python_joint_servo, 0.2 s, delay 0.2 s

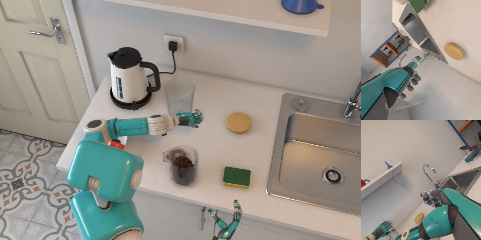R joints 3 33 13 134 -97 40 -114, 319 -116 268, 17 98 13, 98 -18 3, 63, tips 10 -8 81, 14 69 82, 3 70 83, -8 70 80, -19 69 68. L joints 38 63 -34 109 18 -43 -29, 449 275 192, 74 62 -28, -62 78 7, 0, tips 42 -63 53, 15 -53 69, 3 -56 73, -8 -52 69, -21 -45 60. Torso joints 451. Camera -26 -520 1320, 29 55 -78, 87 -49 -1
right.servo_j([0.044, 0.582, 0.231, 2.338, -1.684, 0.705, -1.985])
right.gripper.move(0.063)
right.move_thumb(0.010, -0.008, 0.081)
right.move_index(0.014, 0.069, 0.082)
right.move_middle(0.003, 0.070, 0.083)
right.move_ring(-0.008, 0.070, 0.080)
right.move_little(-0.019, 0.069, 0.068)
left.servo_j([0.670, 1.095, -0.595, 1.903, 0.306, -0.751, -0.511])
left.gripper.move(0.000)
left.move_thumb(0.042, -0.063, 0.053)
left.move_index(0.015, -0.053, 0.069)
left.move_middle(0.003, -0.056, 0.073)
left.move_ring(-0.008, -0.052, 0.069)
left.move_little(-0.021, -0.045, 0.060)
torso.move(0.451)

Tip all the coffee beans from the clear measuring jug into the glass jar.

finish()
